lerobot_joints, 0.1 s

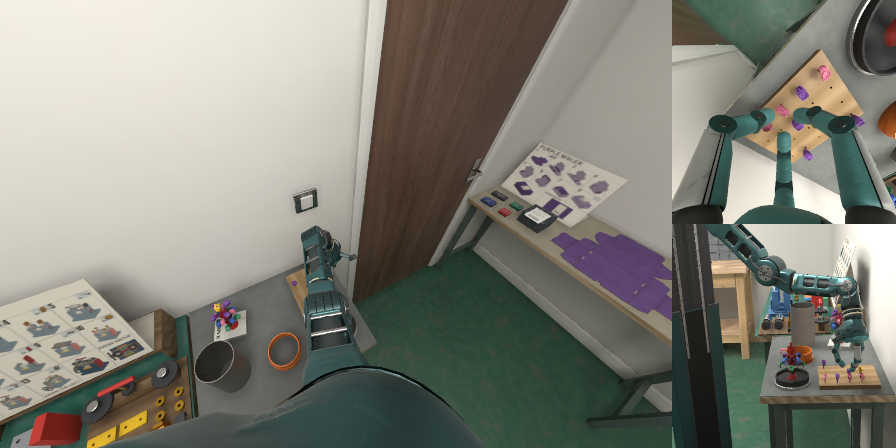R joints -30 39 48 -29 -70 -119, 547 225 86, -13 3 -99, -89 43 13, 27, tips 0 -22 153, 19 11 153, -19 11 153. Torso joints 835. Base. Head 20 47. Camera 106 27 880, 64 23 -73, 34 -94 0
{"j1.pos": -30.0, "j2.pos": 38.5, "j3.pos": 48.1, "j4.pos": -29.3, "j5.pos": -70.5, "j6.pos": -118.9, "grip.pos": 18, "thumb_x.pos": 0.0, "thumb_y.pos": -21.9, "thumb_z.pos": 152.8, "index_x.pos": 18.8, "index_y.pos": 10.9, "index_z.pos": 153.1, "middle_x.pos": -18.8, "middle_y.pos": 10.8, "middle_z.pos": 152.6, "t1.pos": 834.9, "forward.pos": 0.0, "left.pos": 0.0, "turn_left.pos": 0.0, "pan.pos": 19.9, "tilt.pos": 46.9}

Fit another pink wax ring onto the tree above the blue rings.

{"j1.pos": -29.4, "j2.pos": 39.7, "j3.pos": 43.8, "j4.pos": -28.5, "j5.pos": -66.7, "j6.pos": -117.3, "grip.pos": 19, "thumb_x.pos": 0.0, "thumb_y.pos": -22.0, "thumb_z.pos": 152.8, "index_x.pos": 18.2, "index_y.pos": 10.5, "index_z.pos": 153.0, "middle_x.pos": -18.9, "middle_y.pos": 10.5, "middle_z.pos": 152.6, "t1.pos": 834.9, "forward.pos": 0.2, "left.pos": 0.0, "turn_left.pos": 0.0, "pan.pos": 20.1, "tilt.pos": 47.0}
